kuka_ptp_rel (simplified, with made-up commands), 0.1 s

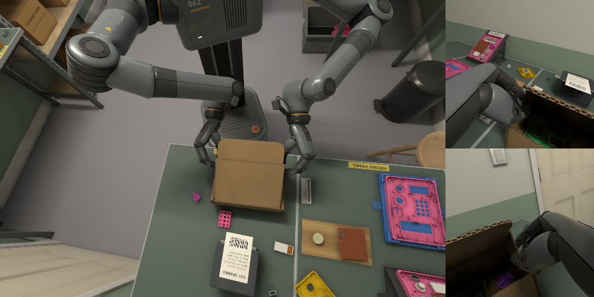R joints 100 43 -112 123 -150 104 12, 528 -120 897, 82 16 -55, 35 -90 25, 3, tips 19 40 123, 25 65 126, 6 55 124, -13 54 120. L joints 35 58 -40 117 -160 50 -71, 601 69 902, 43 -62 -66, -89 -43 -17, 3, tips 19 -36 123, 25 -61 126, 6 -50 124, -13 -54 120. Torso joints 580. Base. Camera 743 -70 1523, -38 -4 -92, 22 97 -13

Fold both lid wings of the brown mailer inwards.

R: PTP_REL {A1 0.90, A2 -0.43, A3 -1.02, A4 0.12, A5 0.24, A6 -0.29, A7 0.72}
R: GRIP(0.0)
R: SET_thumb({thumb_x 0.2, thumb_y -6.7, thumb_z 2.2})
R: SET_index({index_x 1.0, index_y 10.1, index_z 3.0})
L: PTP_REL {A1 -0.04, A2 0.11, A3 0.04, A4 -0.07, A5 0.08, A6 -0.18, A7 -0.05}
L: GRIP(0.0)
L: SET_thumb({thumb_x 0.9, thumb_y 8.4, thumb_z 3.2})
L: SET_index({index_x 1.1, index_y -8.5, index_z 4.0})
L: SET_ring({ring_x 0.1, ring_y -1.3, ring_z 0.0})
